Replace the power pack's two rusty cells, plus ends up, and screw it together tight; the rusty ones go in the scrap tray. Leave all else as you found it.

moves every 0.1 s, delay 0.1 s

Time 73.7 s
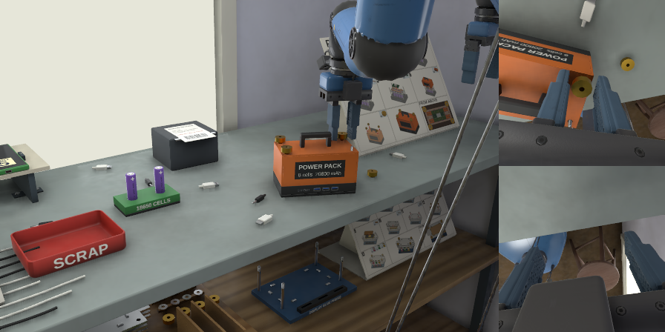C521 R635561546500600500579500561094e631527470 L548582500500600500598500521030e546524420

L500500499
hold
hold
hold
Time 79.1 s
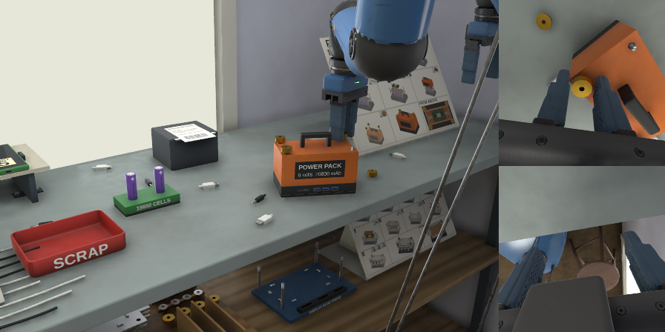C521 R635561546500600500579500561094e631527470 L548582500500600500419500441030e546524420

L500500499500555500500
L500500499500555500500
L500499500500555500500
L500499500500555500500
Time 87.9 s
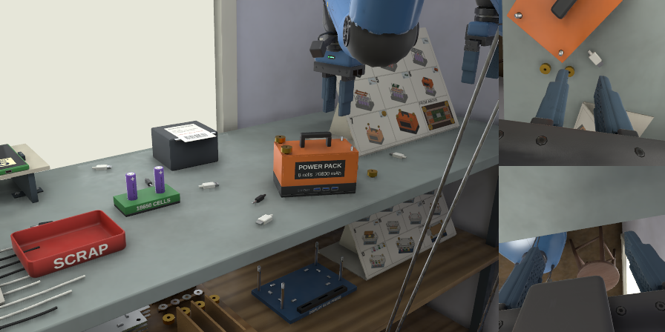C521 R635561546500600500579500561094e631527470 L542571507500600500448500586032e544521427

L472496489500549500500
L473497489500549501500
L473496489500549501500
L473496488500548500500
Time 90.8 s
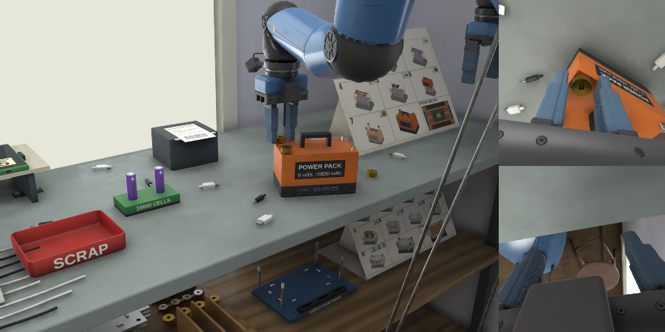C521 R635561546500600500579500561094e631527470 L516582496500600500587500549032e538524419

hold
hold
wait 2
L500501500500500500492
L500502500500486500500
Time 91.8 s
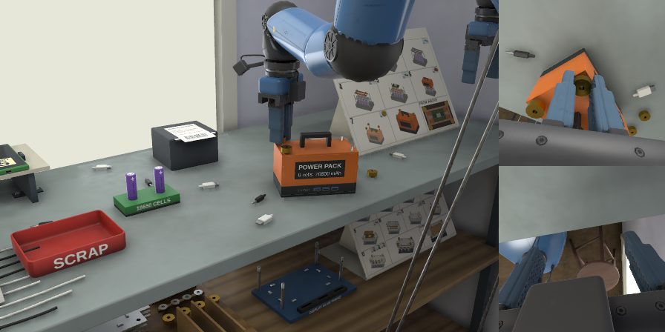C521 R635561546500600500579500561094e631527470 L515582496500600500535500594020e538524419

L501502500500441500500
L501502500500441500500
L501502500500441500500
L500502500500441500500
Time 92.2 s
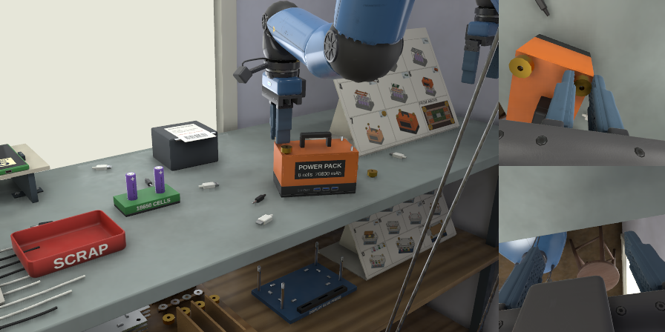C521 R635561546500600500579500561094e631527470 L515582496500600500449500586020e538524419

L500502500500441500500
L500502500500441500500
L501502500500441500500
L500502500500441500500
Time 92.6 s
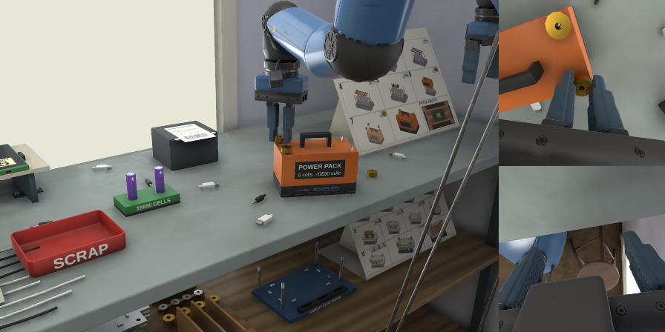C521 R635561546500600500579500561094e631527470 L516582496500600500401500513020e538524419

L500502500500441500500
L500502500500441500500
L500502500500441500500
L500502500500441500500
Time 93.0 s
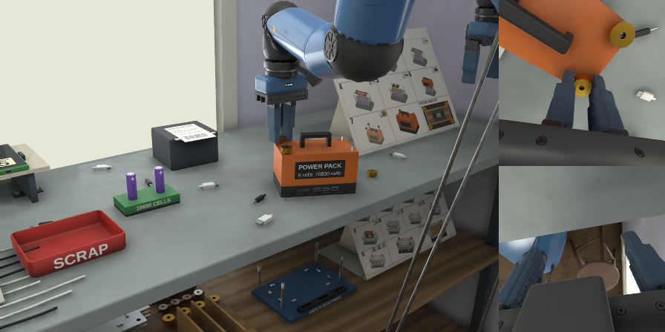C521 R635561546500600500579500561094e631527470 L516582496500600500428500431020e538524419

L500502500500441500500
L500502500500441500500
L500502500500441500500
L500502500500441500500
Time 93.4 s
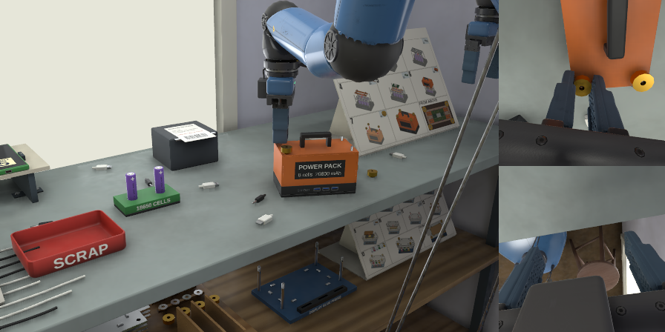C521 R635561546500600500579500561094e631527470 L516582496500600500509500400020e538524419

L500502500500441500500
L500502500500442500500
L500502500500442500500
L500502500500441500500
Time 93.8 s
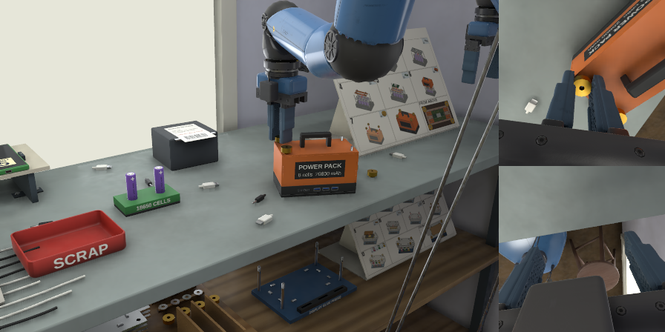C521 R635561546500600500579500561094e631527470 L516582496500600500583500444020e538524419

L500502500500440500500
L500502500499454500500
L500502500499479500500
L500502500500494500500
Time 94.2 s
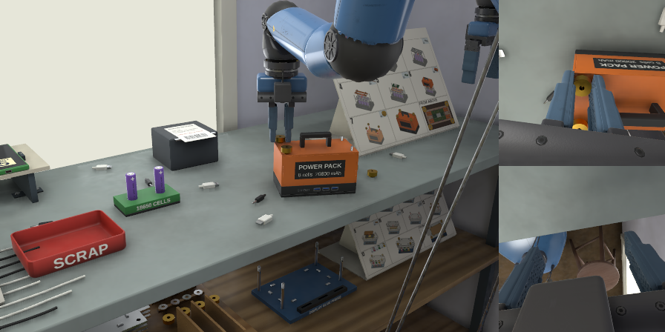C521 R635561546500600500579500561094e631527470 L516582496500600500600500504020e538524419

hold
hold
L500502500500500500510
hold
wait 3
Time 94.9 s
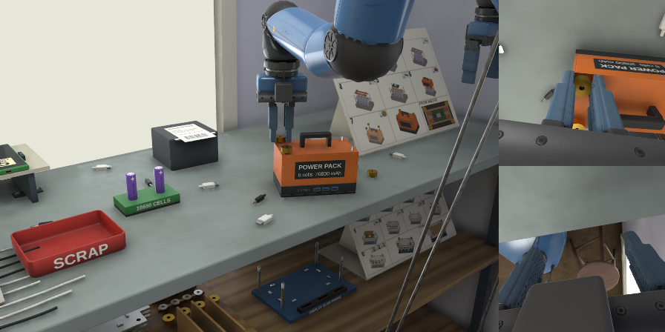C521 R635561546500600500579500561094e631527470 L516582496500600500600500506023e538524419

hold
L500500499500513500500
L500499499500537500500
L500499500500553500500
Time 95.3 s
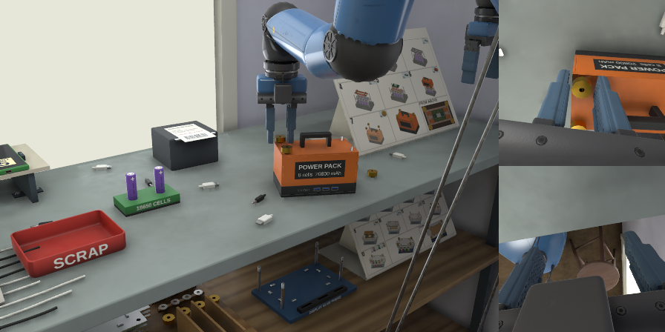C521 R635561546500600500579500561094e631527470 L516583496500600500599500489030e538524419

L500500500500558500500
L500500500500558500500
L500500500500558500500
L500500500500559500500
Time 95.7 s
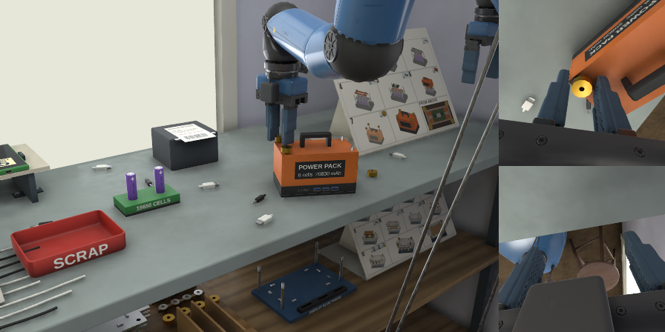C521 R635561546500600500579500561094e631527470 L515582496500600500555500416030e538524419

L500500499500558500500
L500499499500558499500
L500499500500558499500
L500500500500558500500
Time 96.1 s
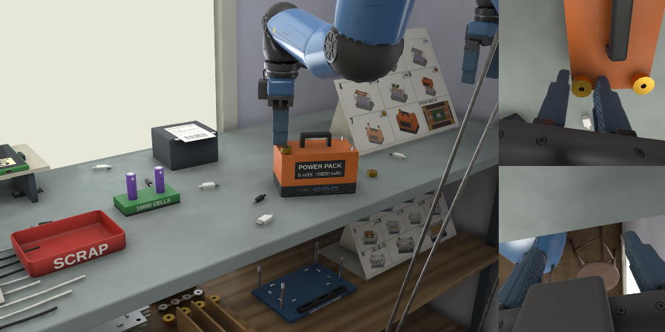C521 R635561546500600500579500561094e631527470 L515582496500600500469500405030e538524419

L500500500500558500500
L501500500500558500500
L500500500500558500500
L500500500500558500500
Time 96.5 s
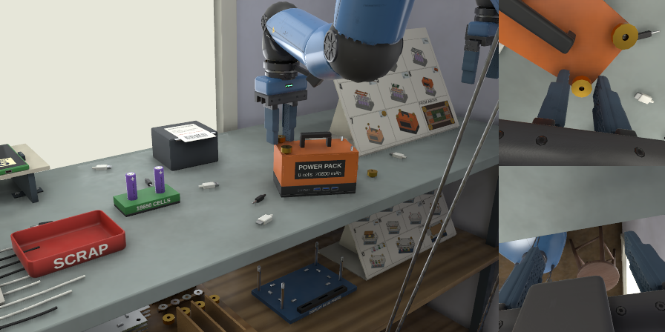C521 R635561546500600500579500561094e631527470 L516582496500600500406500465030e538524419

L500499500500558500500
L500500500500558500500
L500500500500558500500
L500500500500558500500
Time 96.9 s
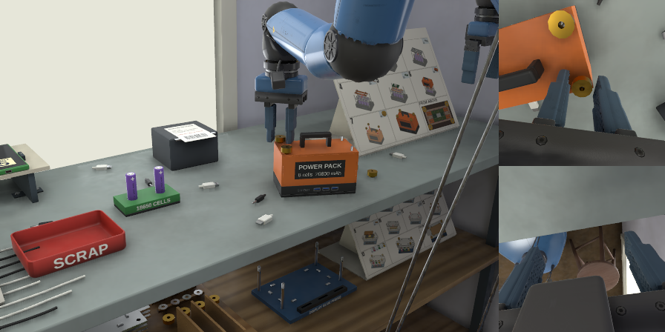C521 R635561546500600500579500561094e631527470 L516583496500600500414500551030e538524419

L500499500500558500500
L500499500500558500500
L500500500500558500500
L500500500500558500500
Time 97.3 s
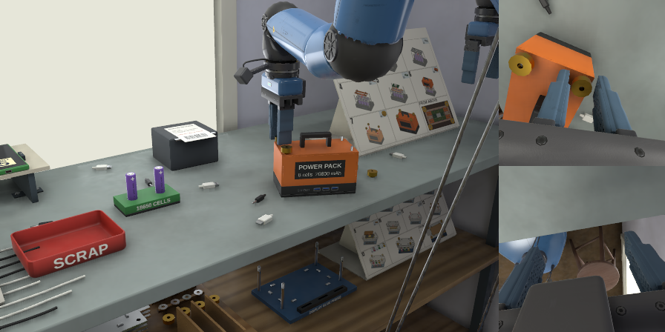C521 R635561546500600500579500561094e631527470 L516582496500600500487500599030e538524419

L500500500500558500500
L500500500500558500500
L500500499500558500500
L500499499500545499500
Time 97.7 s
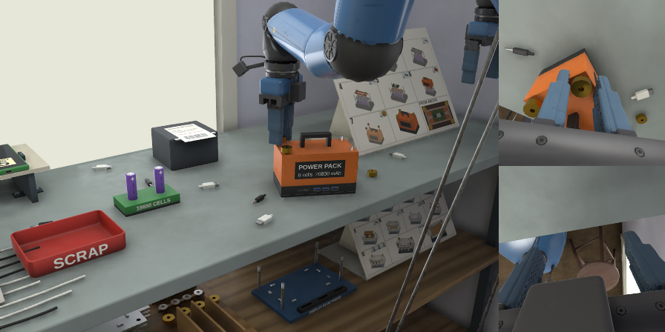C521 R635561546500600500579500561094e631527470 L516583496500600500569500572030e538524419

L500499500500521499500
hold
hold
L500500500500500500483
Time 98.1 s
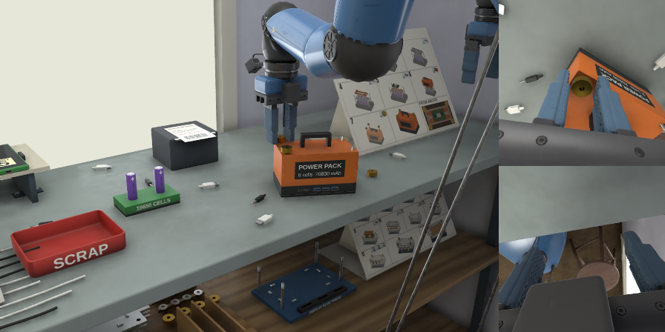C521 R635561546500600500579500561094e631527470 L516582496500600500587500549030e537524419

hold
hold
hold
L500500500500496500500
L500500500500475500500
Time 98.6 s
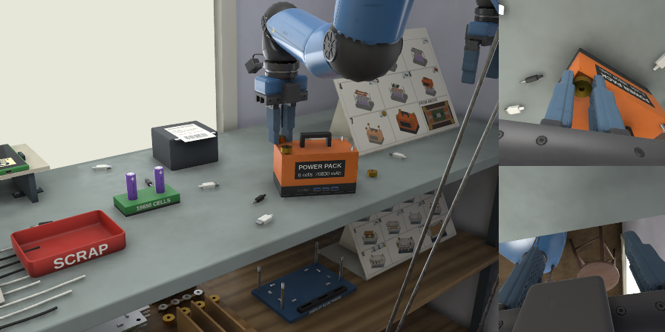C521 R635561546500600500579500561094e631527470 L515582496500600500587500549021e537524419

L500500500500453501500
L500500500500444501500
L500500500500442500500
L500500500500441500500
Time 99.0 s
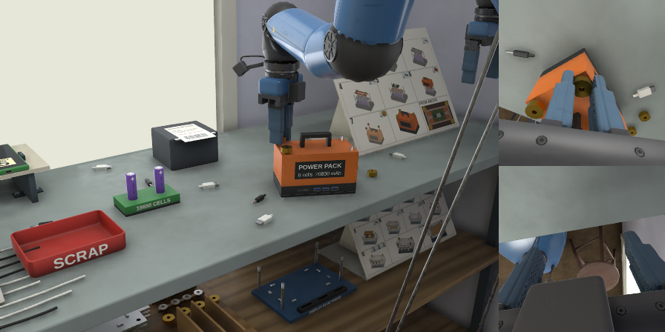C521 R635561546500600500579500561094e631527470 L515582496500600500535500594021e537524419

L500500500500442500500
L500500500500442500500
L500500500500441500500
L500500500500442500500
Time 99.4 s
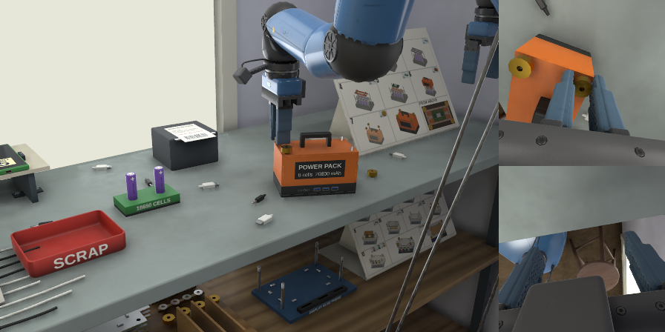C521 R635561546500600500579500561094e631527470 L515582496500600500448500585021e538524419

L500500500500442500500
L500500500500442500500
L500500500500442500500
L500500500499442500500
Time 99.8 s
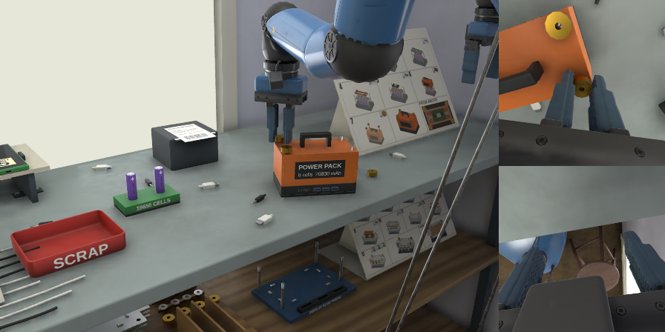C521 R635561546500600500579500561094e631527470 L516582496500600500401500513021e538524418

L500500500499442500500
L500500500500442500500
L500500500500442500500
L500500500500441500500
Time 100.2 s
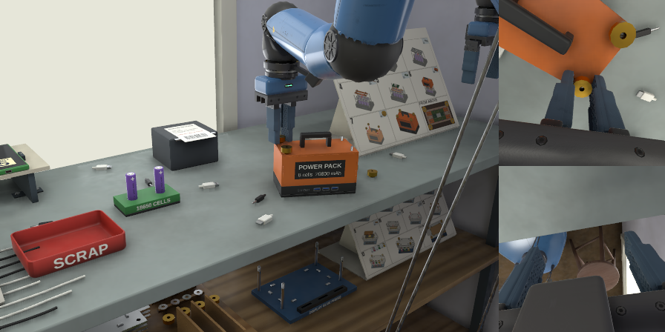C521 R635561546500600500579500561094e631527470 L516582496500600500428500431021e538524419

L500500500500441501500
L500500500500442501500
L500500500500442500500
L500500500500442500500
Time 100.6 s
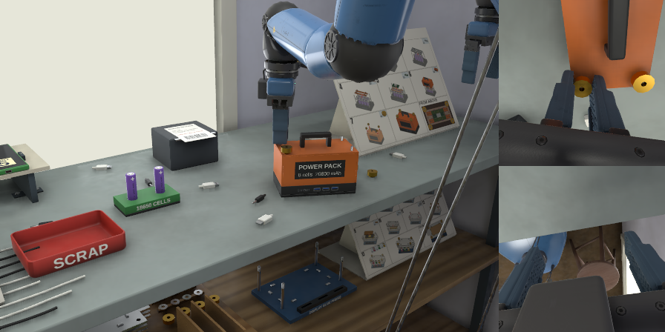C521 R635561546500600500579500561094e631527470 L516582496500600500509500400021e538524419

L500500500500442500500
L500500500500442500500
L500500500500442500500
L500500500500442500500
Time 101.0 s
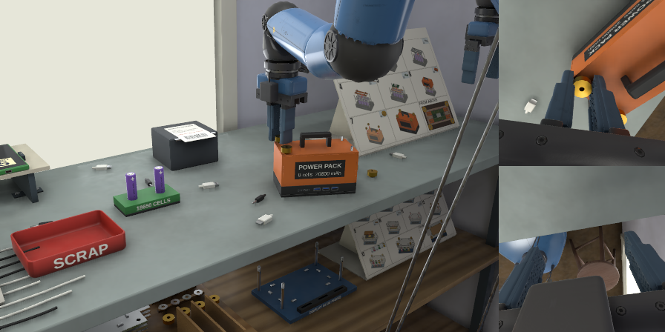C521 R635561546500600500579500561094e631527470 L516582496500600500583500445021e538524419

L500500500500445500500
L500500500500466500500
L500500500500489500500
hold
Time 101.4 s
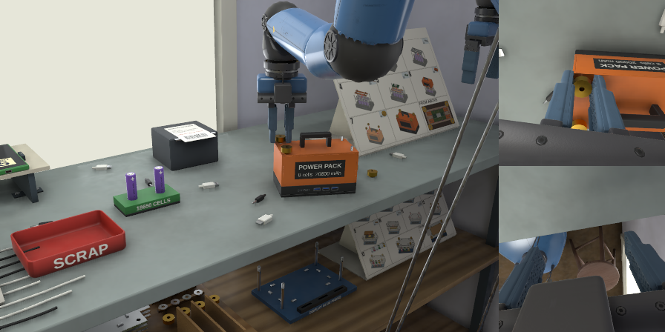C521 R635561546500600500579500561094e631527470 L516582496500600500600500505021e538524419

hold
L500500500500500500510
L500500500500500500509
hold
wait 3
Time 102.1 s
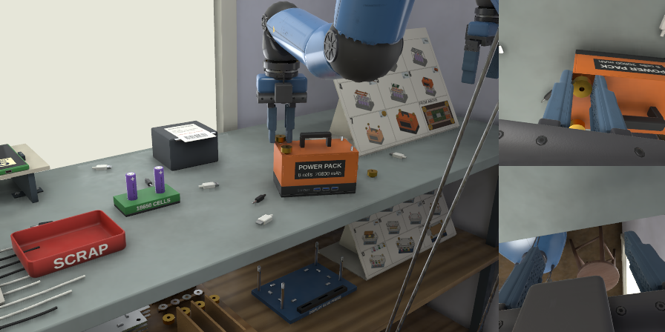C521 R635561546500600500579500561094e631527470 L516582496500600500600500506030e538524419

L500499500500513500500
L500499499500537500500
L500500500500553500500
L500500500500558500500
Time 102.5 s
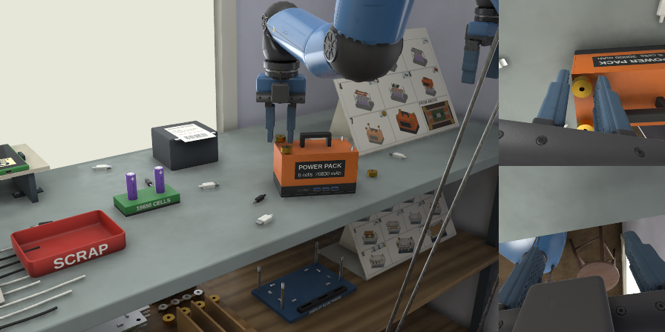C521 R635561546500600500579500561094e631527470 L515582496500600500595500469030e538524419

L500500500500558500500
L500500500500558500500
L500500500500558500500
L500499499500558500500
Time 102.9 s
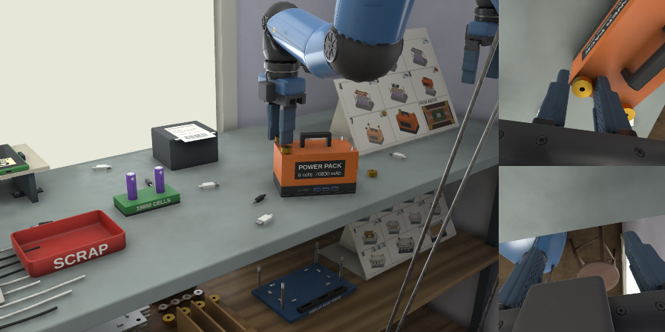C521 R635561546500600500579500561094e631527470 L515582496500600500535500406030e538524419

L500499499500558500500
L500500500500558500500
L500500500500558500500
L500500500499558500500
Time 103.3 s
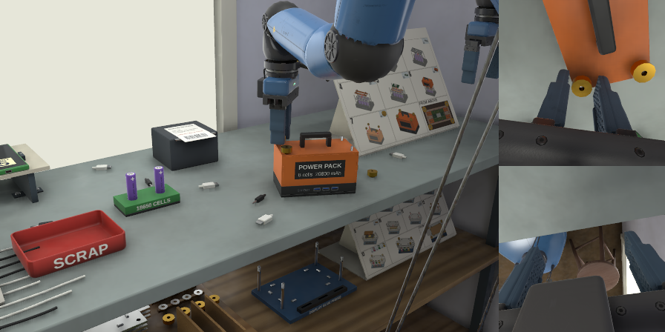C521 R635561546500600500579500561094e631527470 L515582496500600500449500414030e538524419

L500500500499558500500
L501500500500559500500
L500499500500558500500
L500499500500558500500
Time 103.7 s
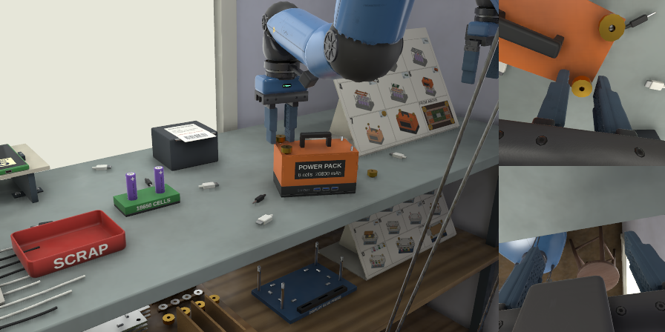C521 R635561546500600500579500561094e631527470 L516582496500600500401500487030e538524419

L500500500500558500500
L500500499500558500500
L500500499500558500500
L500500500500558500500
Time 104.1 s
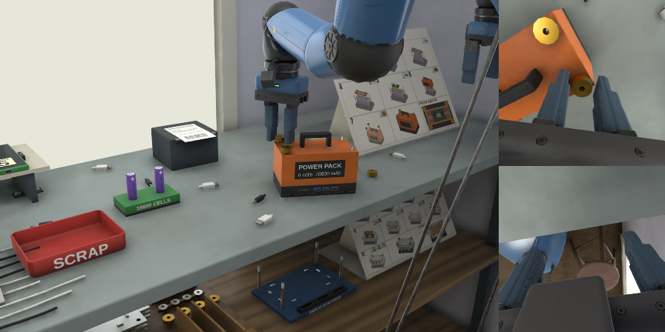C521 R635561546500600500579500561094e631527470 L516582496500600500428500569030e538524418

L500500500500558500500
L500499500500558500500
L500499500500558500500
L500500500500558500500
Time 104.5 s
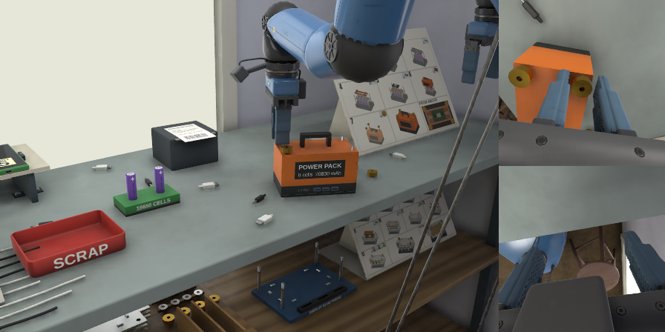C521 R635561546500600500579500561094e631527470 L516582496500600500509500600030e538524419

L500500500500558500500
L500500500500558500500
L500500500500545500500
L500500500500521500500
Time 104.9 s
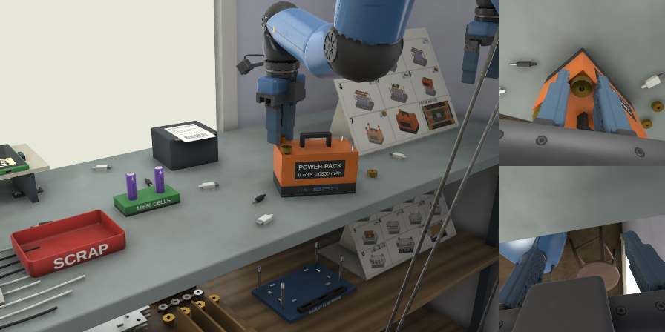C521 R635561546500600500579500561094e631527470 L516582496500600500582500558030e538524419

L500499500500505500500
hold
hold
L500500500500500500482
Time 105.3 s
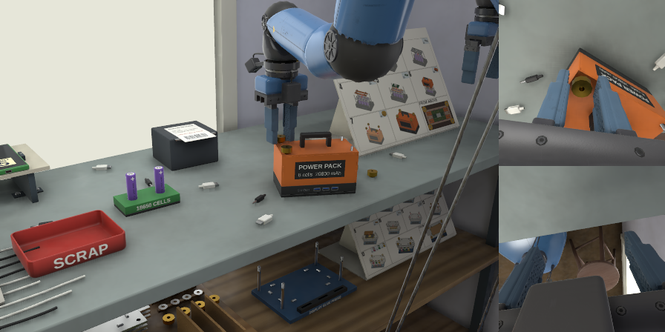C521 R635561546500600500579500561094e631527470 L515582496500600500587500549030e538524419

hold
hold
hold
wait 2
L501500499500487500500
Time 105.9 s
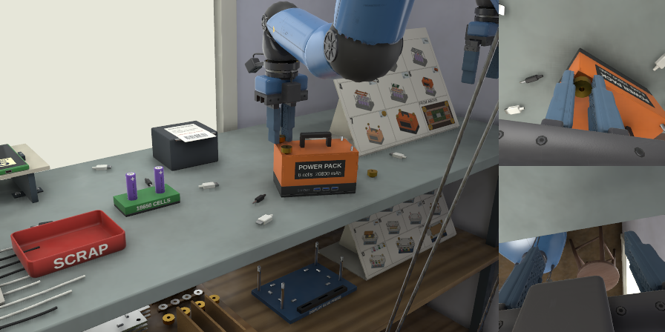C521 R635561546500600500579500561094e631527470 L515582496500600500587500549020e538524419

L501500499500463500500
L501500499500447500500
L501500499500442500500
L501500499500442500500
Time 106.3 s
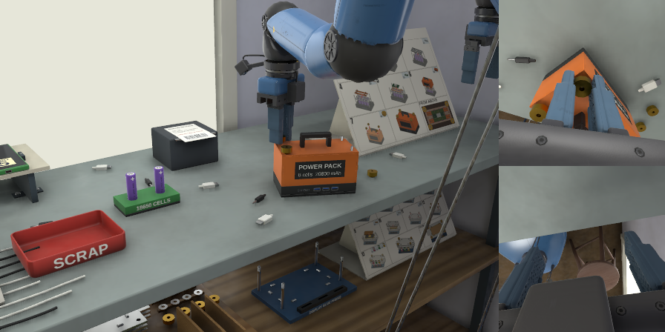C521 R635561546500600500579500561094e631527470 L516582496500600500545500590020e538524419

L501500499500442500500
L501500499500442500500
L501500499500442500500
L501500499500442500500
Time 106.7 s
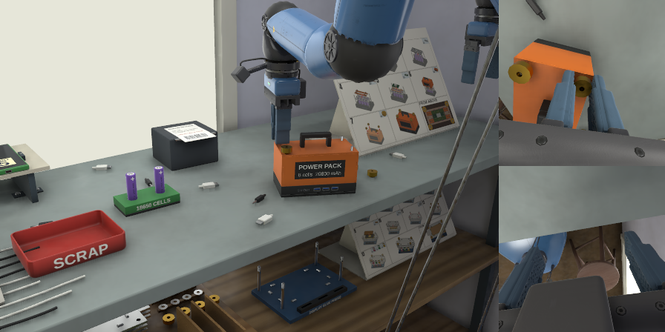C521 R635561546500600500579500561094e631527470 L516582496500600500458500591020e538524419

L501500499500442500500
L501500499500442500500
L501500499500441500500
L501500499500441500500
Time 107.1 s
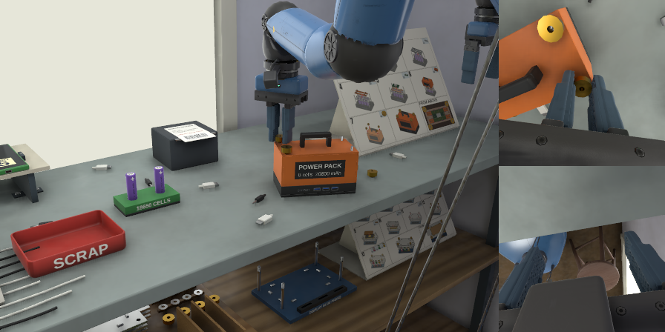C521 R635561546500600500579500561094e631527470 L516582496500600500403500524020e538524419

L501500499500442500500
L501500499500442500500
L501500499500442500500
L501500499500442500500
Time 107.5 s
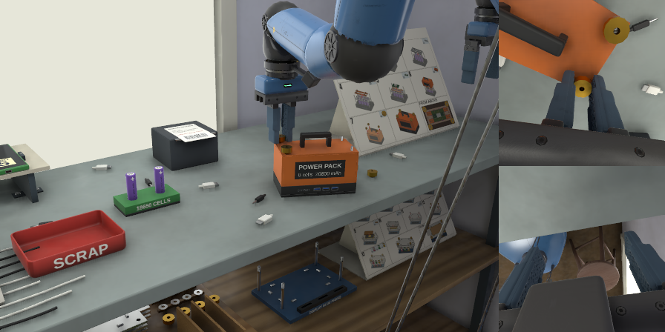C521 R635561546500600500579500561094e631527470 L516582496500600500421500439020e538524418

L501500499500442500500
L501500499500442500500
L501500499500442500500
L501500499500442500500
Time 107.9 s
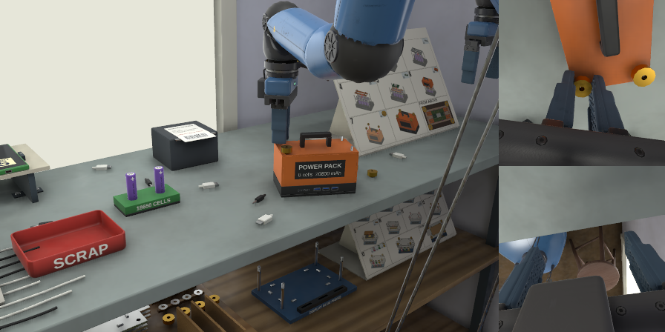C521 R635561546500600500579500561094e631527470 L516582496500600500498500400020e538524419

L501500499500442500500
L501500499500442500500
L501500499500442500500
L501500499500442500500
